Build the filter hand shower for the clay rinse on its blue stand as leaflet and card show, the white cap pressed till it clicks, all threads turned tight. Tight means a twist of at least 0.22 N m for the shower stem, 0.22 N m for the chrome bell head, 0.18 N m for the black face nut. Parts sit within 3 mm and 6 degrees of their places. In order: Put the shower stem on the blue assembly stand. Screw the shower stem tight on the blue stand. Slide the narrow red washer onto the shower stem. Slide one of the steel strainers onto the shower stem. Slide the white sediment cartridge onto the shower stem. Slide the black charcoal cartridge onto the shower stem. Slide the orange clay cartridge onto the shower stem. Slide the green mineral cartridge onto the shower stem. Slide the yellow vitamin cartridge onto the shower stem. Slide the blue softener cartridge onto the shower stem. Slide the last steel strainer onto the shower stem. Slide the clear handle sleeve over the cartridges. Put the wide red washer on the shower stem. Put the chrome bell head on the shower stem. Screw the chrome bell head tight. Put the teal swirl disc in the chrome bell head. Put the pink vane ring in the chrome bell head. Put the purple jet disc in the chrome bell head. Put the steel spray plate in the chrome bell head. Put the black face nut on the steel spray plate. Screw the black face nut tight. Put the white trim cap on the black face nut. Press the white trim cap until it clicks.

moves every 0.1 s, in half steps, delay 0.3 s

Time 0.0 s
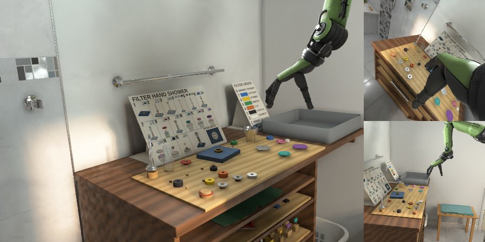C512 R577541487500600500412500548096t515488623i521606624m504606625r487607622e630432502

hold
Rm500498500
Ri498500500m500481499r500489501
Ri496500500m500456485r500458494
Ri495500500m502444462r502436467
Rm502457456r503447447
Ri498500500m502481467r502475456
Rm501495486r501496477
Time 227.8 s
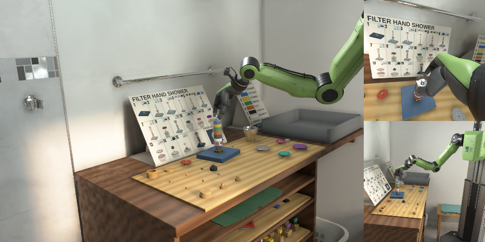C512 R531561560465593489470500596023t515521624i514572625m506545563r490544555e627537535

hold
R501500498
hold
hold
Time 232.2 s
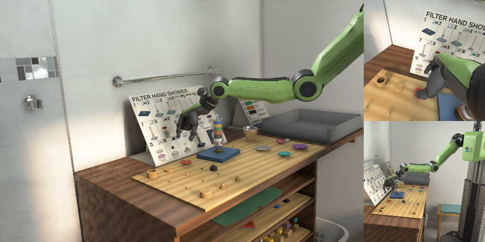C512 R498575539471593476437500578036t515512624i515582626m506543574r490540566e601531517

R500542500e500542500
R500528500e499542502
R500512500
hold
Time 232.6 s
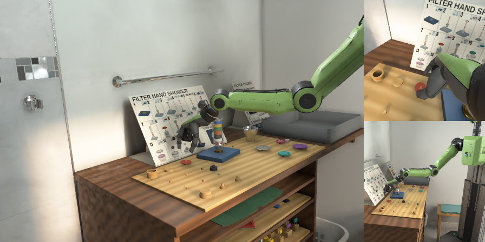C512 R498586539471593476437500578036t515512624i515582626m506543574r490540566e601540517

hold
hold
hold
hold
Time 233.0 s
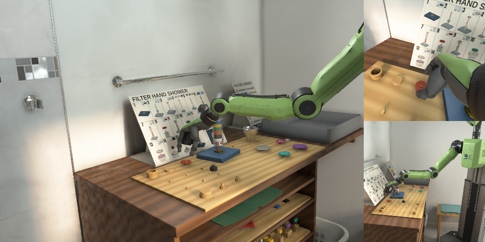C512 R498589539471593476437500578036t515512624i515582626m506543574r490540566e601546517

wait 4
R500516500502498501500
R500532500502496501500
R501540498502496501500
R500536500503496504500
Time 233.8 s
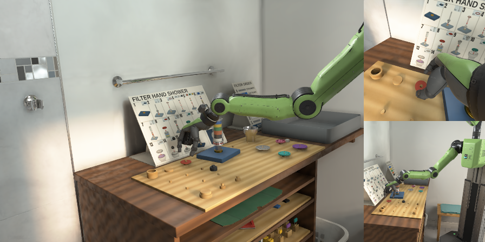C512 R498589539471593477437500578036t515512624i515582626m506543574r490540566e601546517

R500528500
R500520500
R500508500500500500500
hold
